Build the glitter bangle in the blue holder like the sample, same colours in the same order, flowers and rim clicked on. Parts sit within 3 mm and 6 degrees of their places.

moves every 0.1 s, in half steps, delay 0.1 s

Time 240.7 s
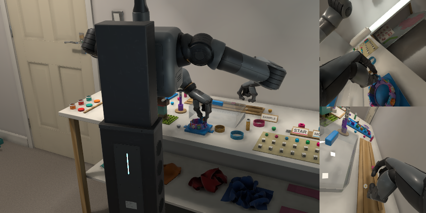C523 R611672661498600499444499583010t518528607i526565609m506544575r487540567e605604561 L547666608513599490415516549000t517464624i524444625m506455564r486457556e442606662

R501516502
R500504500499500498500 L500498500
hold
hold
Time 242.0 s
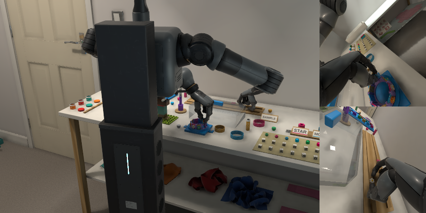C523 R611681661500600500447500585010t518528607i526565609m506544575r487540567e603607561 L548668608507600499414507550000t516464624i524444625m506455564r486457556e446605662

hold
L500502500
Lt503490497
hold
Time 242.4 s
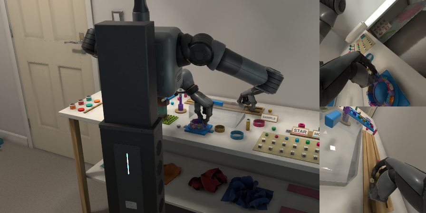C523 R611681661500600500447500585010t518528607i526565609m506544575r487540567e603607561 L548669608507600499414507550000t516463623i524444625m506455564r486457556e446606661

hold
hold
hold
hold
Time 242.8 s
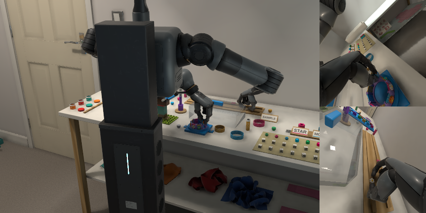C523 R611681661500600500447500585010t518528607i526565609m506544575r487540567e603607561 L548669608507600499414507550000t516464623i524444625m506455564r486457556e446606661

hold
hold
hold
hold
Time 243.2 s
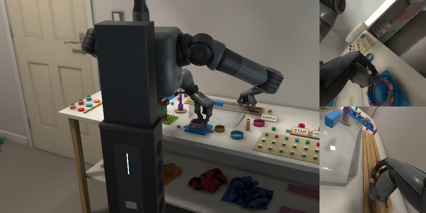C523 R611681661500600500447500585010t518528607i526565609m506544575r487540567e603607561 L548669608507600499414507550000t516464623i524444625m506455564r486457556e446606661

hold
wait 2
Lt504490497
hold
hold
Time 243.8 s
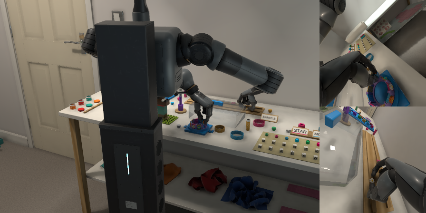C523 R611681661500600500447500585010t518528607i526565609m506544575r487540567e603607561 L548669608507600499414507550000t517464623i524444625m506455564r486457556e446606661

hold
Lt502489497
Rt500504500i500496500 L500502500
R498498501t500505500i500495500 L500514500496498499500
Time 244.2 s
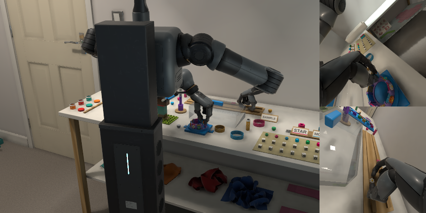C523 R611681661500600500447500585010t518528607i526565609m506544575r487540567e603607561 L548669608507600499414507550000t517464623i524444625m506455564r486457556e446606661

Ri500495500 L498524501
R498500501i500495500 L496524501498508501500
Ri500495500 L495518497498522501500
Rt500502500i500495500 L494508494500532500500
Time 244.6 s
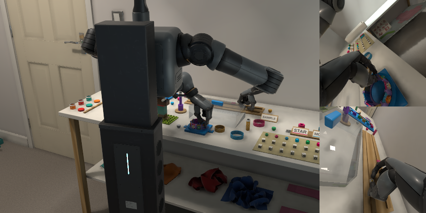C523 R611680661500600500447500585002t518533608i525559609m506544575r487540567e603607561 L547673608507600497415508552000t517464624i524444625m506455564r486457556e446607661

Rt500499500i500499499 L490502495500536500500
Rt501502498i500497497m500500499r500500499 L489500497500536500500
R500496500t501505497i500496496m500500497r500500497 L489500497501538502500t503489496
R497480503i500495497 L491500497501538502500
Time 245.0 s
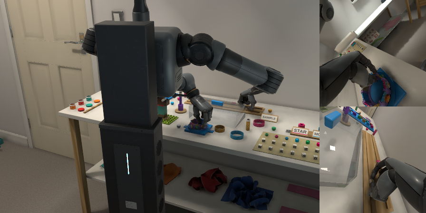C523 R611680661500600500447500585002t517532608i525557609m506544574r487540567e603607561 L545674607507600495431508572000t517464623i524444625m506455564r486457556e453595664

R490466516t501507498i500494498m500500497r500500497 L491500497499536503500t503490497
R476472542500498500500m500500497r500500497 L488498496498538501500
R461482567500496500500m500500497r500500497 L487498498500538500500
R454488578500496500500m500500497r500500497 L489500499500536500500
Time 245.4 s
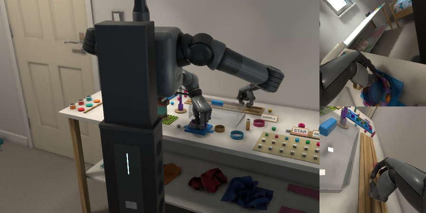C523 R609675665500600500446500584002t517532608i525557609m506544570r487540563e603606563 L543674606504600494453508588000t517463623i524444625m506455564r486457556e458592664

R455490576500496500500 L491500499500530500500
R463492561500496500500m500500497r500501497 L496498499500518500500
R474492542
R488496521m500500497r500501498
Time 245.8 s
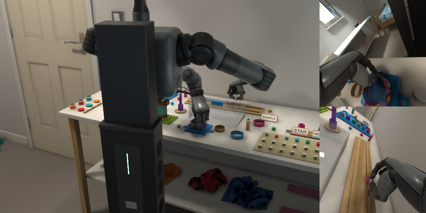C523 R599674681500600499444500583002t517532608i525557610m506544567r487541559e600610577 L541674606503600493473508596000t517463623i524444625m506455564r486457556e460595662

R496500506
Rm500501498r500501499
hold
hold
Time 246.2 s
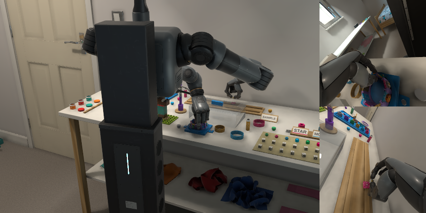C523 R598673684500600500443500582002t517532608i525557610m506544564r487542557e599610580 L541674606503600493473508596000t517464623i524444625m506455564r486457556e460595662

hold
hold
R501516497500498500500t501508496i499493495
R501532497t502512494i499489493
R501532497i499488493
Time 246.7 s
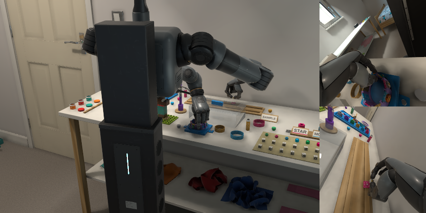C523 R598674683500600500443500582002t517532608i525557609m506545563r486542557e599611580 L541674606503600493473508596000t517464623i524444625m506455564r486457556e460595662

R500522500t502514494i499487493
R500520500
R500518500t502514493i499487492
R499524498
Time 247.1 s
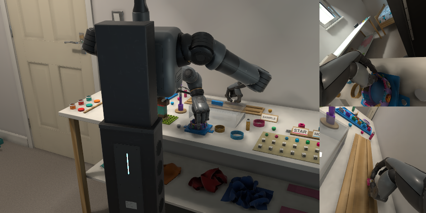C523 R598679683500600500443500582002t517532608i525556610m506545563r486542557e598612581 L541674605503600493473508596000t517464623i524444625m506455564r486457556e460595662

R499532498
hold
R499524498 Li499510497
R501510496t504513496
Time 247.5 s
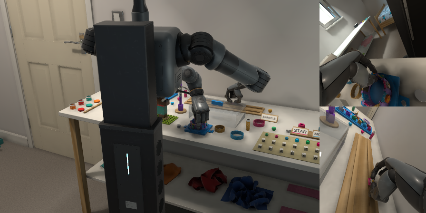C523 R598681684500600501443499582002t515532606i525557609m506545563r486542557e597613582 L541674605503600493473507596000t517464623i524444625m506455564r486457556e460595662

R501498496
R501498497 Lt503489496i499510496
hold
hold
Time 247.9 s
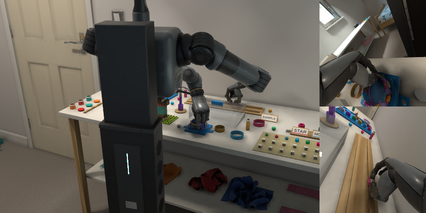C523 R598680683500600500443500582002t516533607i525557610m506545563r486542557e598613581 L541674606503600493473508596000t517464623i524444625m506455564r486457556e460595662

hold
R500500500
Lt503490497
hold
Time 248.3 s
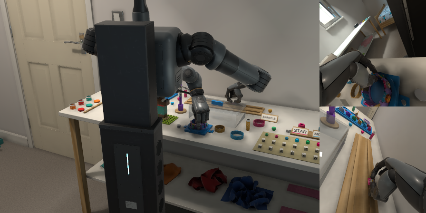C523 R598680683500600500443500582002t516533607i525557610m506545563r486542557e597613581 L541674606503600493473508596000t517463623i524444625m506455564r486457556e460595662

hold
hold
hold
hold
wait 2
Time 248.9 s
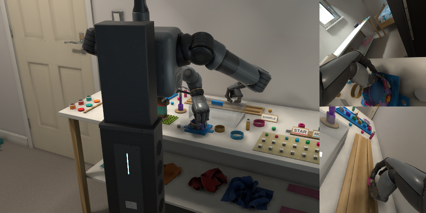C523 R598680683500600500443500582002t516533607i525557610m506545563r486542557e598613581 L541674606503600493473508596000t517464623i524444625m506455564r486457556e460595662

hold
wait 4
Rt501509496i499490494
Rt501503499i500497498
Rt500499500i500501500
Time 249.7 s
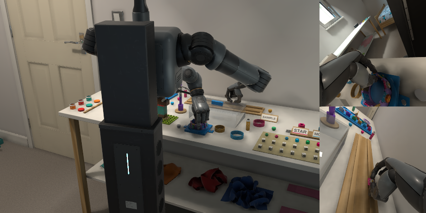C523 R598680683500600500443500582002t516533607i525557610m506545563r486542557e598613581 L541674606503600493473508596000t517464623i524444625m506455564r486457556e460595662

Rt501498500i500502500
Rt500497500i500503500
Rt500497500i500503500
Rt501494500i501507499m500499504r500499503
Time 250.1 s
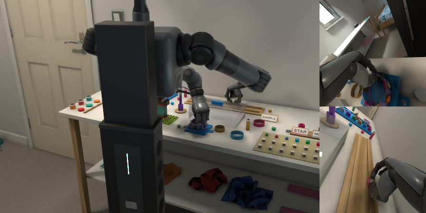C523 R598680683500600500443500582004t516531607i525559610m506545563r486542557e598613581 L541674606503600493473508596000t517464623i524444625m506455564r486457556e460595662

Ri501507499m500499507r500498506
Rt501498500m500498507r500498506
Ri500502500m500500506r500499506
Rm500500505r500500504
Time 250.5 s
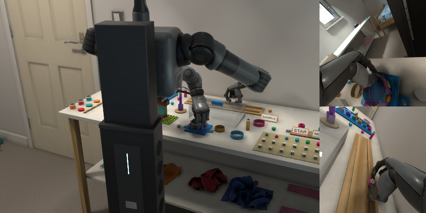C523 R598680683500600500443500582012t517526607i526566609m506543570r487540562e597613581 L541674606503600493473508596000t517464623i524444625m506455564r486457556e460595662

hold
R500500500500496500500
R501498502500484500500r500500501
R502498506502474499500
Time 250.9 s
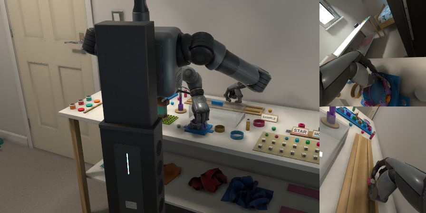C523 R598680683500600500442500581012t517527607i526566609m506543575r487540566e597613581 L541674606503600493473508596000t517464623i524444625m506455564r486457556e460595662

R502496508502468499500
R502498506500470500500
R499504503500482500500
R500510500
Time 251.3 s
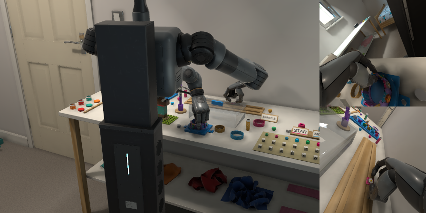C523 R599680684500600500426500567012t517527607i526566609m506543575r487540567e596612588 L541674606503600493473508596000t517464623i524444625m506455564r486457556e460595662

hold
hold
hold
hold
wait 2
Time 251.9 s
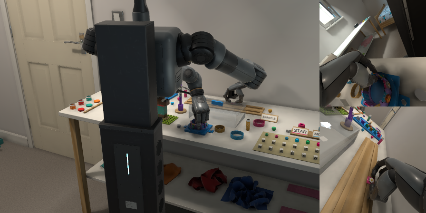C523 R599681684500600500424500565012t517527607i526566609m506543575r487540567e595612589 L541674606503600493473508596000t517464623i524444625m506455564r486457556e460595662

Rt500503501i499496500 Lt502493498i499507497
Rt500505501i499495500 Lt501498499i500502499
Rt500504500i499495500 Lt500501500i500499500
Ri499495500 Lt500501500i500499500
Rt500498499i500499499 Lt500502500i500498500
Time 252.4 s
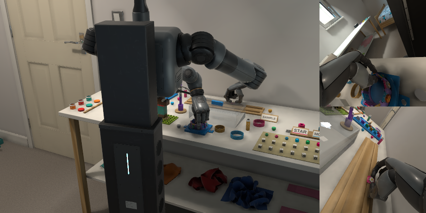C523 R599681684500600500424500565006t517530608i525562610m506543575r487540567e595612589 L541674606503600493473508596000t517465623i524442625m506455564r486457556e460595662

Rt501500499i500497498m500500499r500500498 Lt500502500i500498500
Rt501502499i500497498m500500497r500500497 Lt500506500i500493500m500501502r500501502
Rt501503499i500496499 Lm500500506r500501505
Rt501504499m500500497r500500497 Li500496500m500500506r500501505
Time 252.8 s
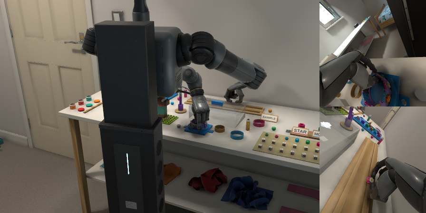C523 R599681684500600500424500565006t517529608i525560609m506543573r487540564e595612589 L541674606503600493473508596006t517469623i525438625m506456565r487458557e460595662

Ri500496498m500500497r500500497 Lm500500506r500501505
Rm500500497r500500497 Lm500500505r500501505
Rm500500497r500500497 Lm500501504r500501505
L500496500m500500503
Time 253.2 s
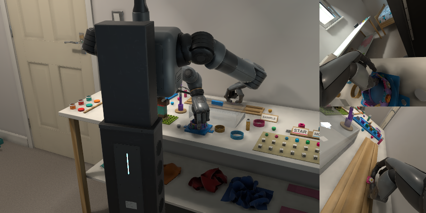C523 R599681684500600500424500565006t517529608i525560609m506543569r487540561e595612589 L541674606503600493473508596009t516472623i525435625m506456573r487460564e460595662

Ri500496498m500500497r500501498 L500474500
L501454502500496500500m500500501e494468513
L501446510498484494500e477462520
R499496498 L505446522496474489500
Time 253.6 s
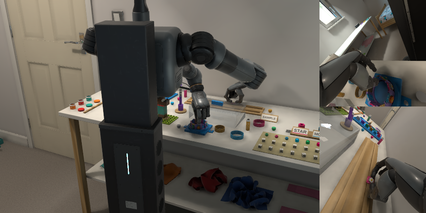C523 R599681684500600500424500565006t517529608i525560609m506544566r487541559e595612589 L542667606504600493471508595009t516472623i525435625m506456575r487460567e460591663

R499474498499502503500 L507450529493470485500
R497452497497506509500e516480491 L508454531493468485500
R491442490494512519500 L511456534495466485500
R486444483492518526500 L512458536495466485500
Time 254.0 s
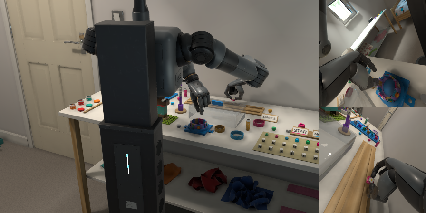C523 R597672683493600498428496569006t517529608i525560609m506543566r487541559e598609587 L544655614518598492448517584009t516472623i525435625m506456575r487460567e447584669

R483448480490520528500 L512460536496466487500
R480448479491522530500 L512460538495466485500
R478448478491522530500 L512458538495468485500
R477450476491520530500 L512460536495468485500
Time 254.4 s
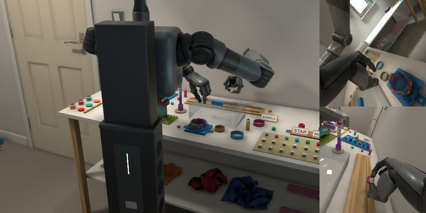C523 R593662679473596495440488579006t517529608i525560609m506543566r487541559e600608582 L547647621529595494433525570009t516472623i525435625m506456575r487460567e440580670

R477450476491520530500 L514460537495466485500
R477452474491522530500 L515462539495466485500
R475452475490522528500 L515462539495468485500
R477452474490520528500 L515462539495466485500
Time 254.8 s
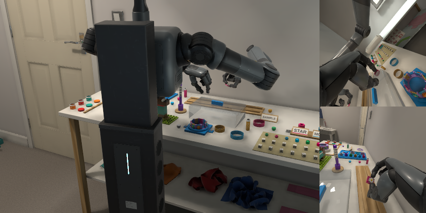C523 R587651674452588495458482589006t517529608i525560609m506543566r487541559e602607572 L550638629540592499421535550009t516472623i525435625m506456575r487460567e429591669

R477452474491520530500e508488455 L515462539495466485500
R475454475491520530500e508486453 L517462539497466484500
R475454475491522530500 L518462541497466484500
R474456473491522530500 L518464541495466485500
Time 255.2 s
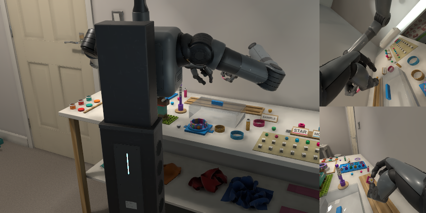C523 R581640669434575499477481595006t517529608i525560609m506543566r487541559e604604562 L554629638549587507416546528009t516472623i525435625m506456575r487460567e424606662

R474456473491520530500 L518464541495466485500
R475456475491520530500 L518464541497466484500
R475460476492518526500 L518466541497468484500
R479468482492514521500 L518468541495466485500
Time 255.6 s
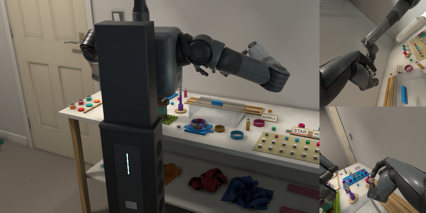C523 R575630664419559507497484599006t517529608i525560609m506543566r487541559e604601550 L558621648556581517417556505009t516472623i525435625m506456575r487460567e426620653

R489482491496508514500 L520468542495466485500
L522470541497468484500
L523480537498470486500
R500502500 L520490529497476490500
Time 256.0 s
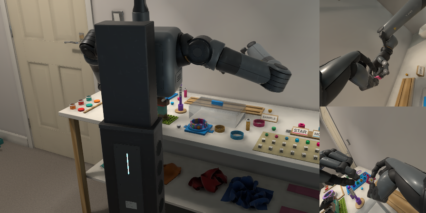C523 R573626662415552510503487599006t517529608i525560609m506543566r487541559e604600545 L562615657559575528426565483009t516472623i525435625m506456575r487460567e433630644

L512496517498486494500
hold
hold
Rt500505498m500501499r500501499
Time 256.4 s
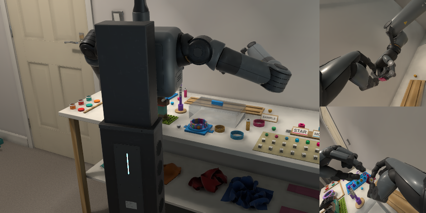C523 R573626662415552509503487599006t517529608i525560609m506543566r487541559e604600545 L564614661559574533430567476009t516472623i525435625m506456575r487460567e438633639

hold
hold
L511516501499502503500
L521532501497504503500
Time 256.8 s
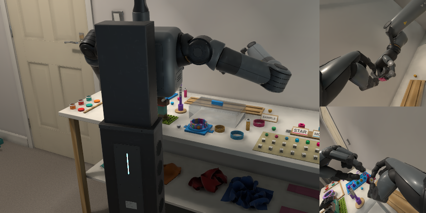C523 R573626662415552509503487599007t517529608i525560609m506544565r487542558e604600545 L564614661559574533430567476009t516472623i525435625m506456575r487460567e438633639

L525534505496504501500
L521530506e506496504
L510518505e501494508
hold
